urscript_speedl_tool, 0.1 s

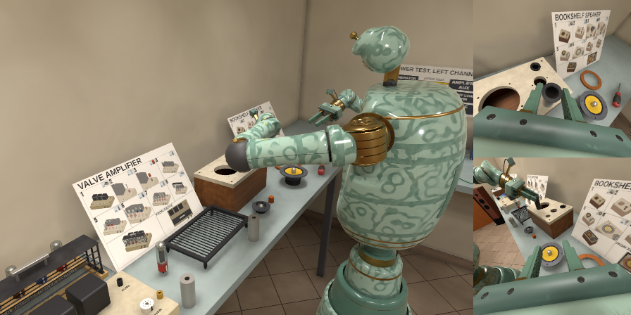R 361 469 1495, -81 43 -39, -44 -2 90, 40. L 70 491 1286, -19 59 78, 97 -1 24, 37. Base. Camera 735, 0 40 92, 100 0 0

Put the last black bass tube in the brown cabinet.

speedl(in_tool([0.000, 0.000, 0.000, 0.00, 0.00, 0.00]), a=5) # right
rq_move(162) # right
speedl(in_tool([-0.067, 0.021, 0.068, -0.10, 0.07, 0.09]), a=5) # left
rq_move(190) # left
set_base([0.000, 0.000, 0.00])
